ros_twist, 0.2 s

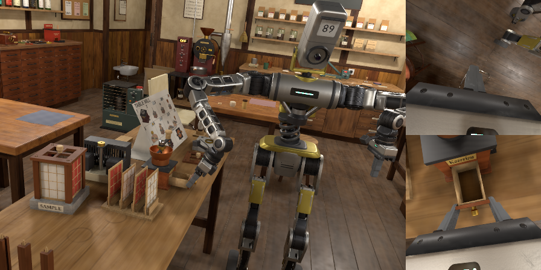R 399 -391 36, -1 -51 -86, -100 2 0, 67. L 359 280 192, 0 0 -100, -98 -21 0, 0. Base. Camera 1610 -157 663, -93 -16 -33, -21 97 11

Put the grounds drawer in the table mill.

right_twist: {linear: {x: 0.014, y: -0.010, z: 0.000}, angular: {x: 0.01, y: 0.00, z: -0.08}}
right_gripper: {position: 0.057}
left_twist: {linear: {x: 0.000, y: 0.000, z: 0.000}, angular: {x: 0.00, y: 0.00, z: 0.00}}
left_gripper: {position: 0.000}
cmd_vel: {linear: {x: 0.000, y: 0.000}, angular: {z: 0.00}}
